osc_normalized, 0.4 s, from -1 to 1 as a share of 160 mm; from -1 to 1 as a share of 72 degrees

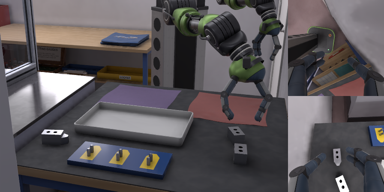R 748 -381 126, 40 -35 -85, -65 -76 0, 50, tips 0 -34 145, 12 33 147, -12 33 147. L 278 169 115, -3 -6 -100, 100 6 -3, 57, tips 0 38 146, 12 -36 146, -12 -36 146. Base. Camera 1398 -1026 493, -82 45 -34, 48 88 0

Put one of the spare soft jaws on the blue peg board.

[0.000, 0.002, -0.206, 0.000, 0.000, 0.000, 0.21, 0.000, 0.000, 0.000, 0.000, 0.000, 0.000, 0.000, 0.000, 0.000, -0.003, -0.004, -0.206, 0.000, 0.000, 0.000, 0.09, 0.000, 0.000, 0.000, 0.000, 0.000, 0.000, 0.000, 0.000, 0.000, 0.000, 0.000, 0.000]
